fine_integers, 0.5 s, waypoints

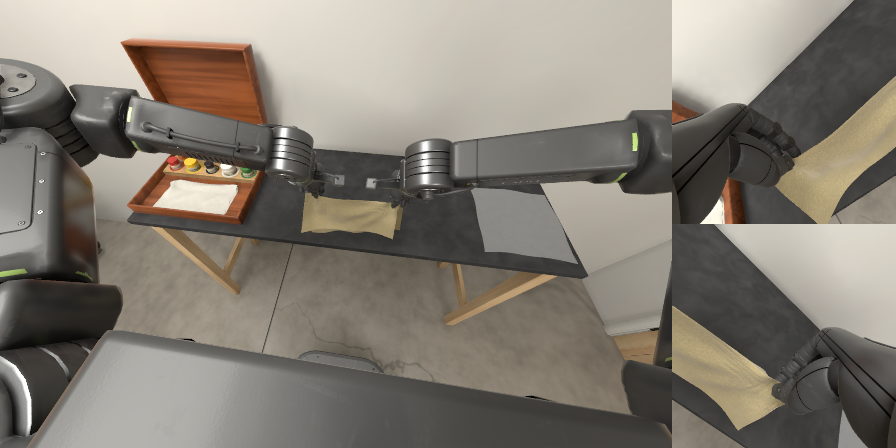R 483 -77 1016, -7 0 -100, 100 1 -7, 0, tips 12 37 102, 14 48 105, 3 48 105, -11 41 102, -23 42 92. L 482 108 1017, -7 0 -100, -100 -1 7, 0, tips 13 -41 101, 22 -46 105, 4 -51 105, -11 -44 102, -23 -44 92. Base. Head 8 55. Camera 127 9 1424, 56 8 -82, 14 -99 0
48297,-7745,101628,-21797,-21932,770,0,1156,3657,10242,1364,4791,10549,264,4805,10506,-1053,4149,10216,-2324,4246,9205,48169,10816,101660,21957,-21760,-815,0,1288,-4144,10079,2208,-4564,10512,362,-5066,10452,-1078,-4361,10248,-2344,-4443,9167,0,0,0,1406,9612

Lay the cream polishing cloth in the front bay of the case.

48207,-7614,101684,-21878,-22003,644,0,1564,5947,9034,1670,3020,9789,386,4093,10195,-1055,4154,10220,-2306,4339,9206,48075,10971,101690,22039,-21852,-707,0,1587,-5884,9049,1655,-3114,9834,332,-4505,10181,-1069,-4499,10245,-2336,-4439,9168,-1042,15172,33,1400,9604
